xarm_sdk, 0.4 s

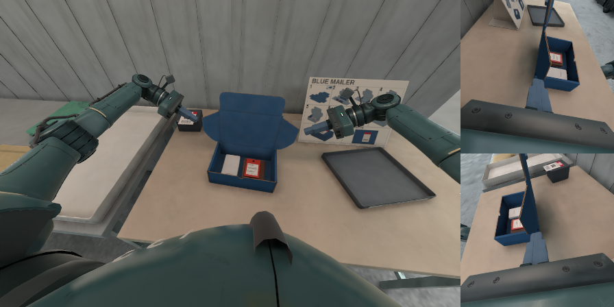R 593 -178 186, 0 83 -55, 100 1 2, 0. L 587 256 187, 2 -83 -56, -100 1 -4, 0. Base. Head 11 47. Camera 108 15 539, 67 13 -73, 19 -98 0
right.set_servo_cartesian([592.9, -177.6, 185.7, 177.7, -56.4, 92.5])
right.set_gripper_position(0)
left.set_servo_cartesian([586.9, 255.7, 186.7, -176.2, -56.0, -93.5])
left.set_gripper_position(0)
base.move(0.0, 0.0, 0.0)
head.move(11.1, 47.1)

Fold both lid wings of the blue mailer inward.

right.set_servo_cartesian([586.0, -172.4, 185.7, 179.5, -56.1, 91.0])
right.set_gripper_position(4)
left.set_servo_cartesian([583.1, 250.7, 186.6, -177.1, -56.1, -92.7])
left.set_gripper_position(3)
base.move(0.0, 0.1, 0.0)
head.move(10.9, 47.1)
